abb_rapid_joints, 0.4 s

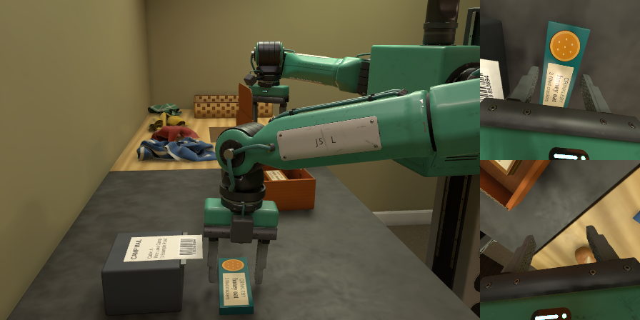R joints 96 56 -83 131 101 -96 23, 422 -218 140, 0 1 -100, 79 -61 -1, 76. L joints 104 57 -115 98 93 -72 -57, 612 366 23, 7 0 -100, -99 10 -7, 63. Torso joints 515. Base. Camera 702 932 382, -16 -95 -28, -99 17 0
T_ROB_R: MoveAbsJ [96.2,55.9,-83.2,130.8,100.6,-96.4,23.1], vmax, fine, tool0;
T_ROB_R: g_MoveTo 76.1;
T_ROB_L: MoveAbsJ [104.1,56.6,-115.4,97.7,93.2,-72.2,-56.7], vmax, fine, tool0;
T_ROB_L: g_MoveTo 62.8;
Set_torso [514.7];
Set_base [0.0,0.0,0.0];

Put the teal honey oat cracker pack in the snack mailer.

T_ROB_L: MoveAbsJ [103.2,55.6,-115.3,96.1,95.2,-74.0,-57.8], vmax, fine, tool0;
T_ROB_L: g_MoveTo 56.8;
Set_base [-0.1,-0.1,0.0];
